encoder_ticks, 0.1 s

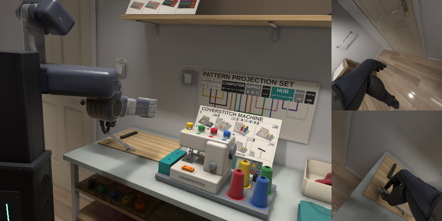R joints 22 78 -90 87 41 -91 93, 566 -98 83, 0 0 -100, 88 -47 0, 1, tips 15 36 124, 16 58 125, 6 44 65, -10 41 58, -22 41 52. L joints 57 96 -71 109 -115 100 -104, 488 271 251, 0 0 -100, -86 -50 0, 96, tips 15 12 123, 21 -106 124, 4 -106 125, -13 -107 122, -28 -104 102. Torso joints 535. Base. Camera -779 -423 579, 97 0 -25, 1 -100 6
2299,2935,1019,3032,2512,1018,3104,1,15,36,124,16,58,125,6,44,65,-10,41,58,-22,41,52,2701,3136,1246,3286,734,3180,860,96,15,12,123,21,-106,124,4,-106,125,-13,-107,122,-28,-104,102,535,0,0,2048

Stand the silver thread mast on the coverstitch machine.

2335,2981,1057,3083,2558,976,3081,0,16,43,122,17,51,123,6,45,64,-11,43,57,-22,42,52,2701,3137,1247,3286,735,3181,860,96,15,12,123,21,-106,124,4,-106,125,-13,-107,122,-28,-104,102,535,0,0,2048
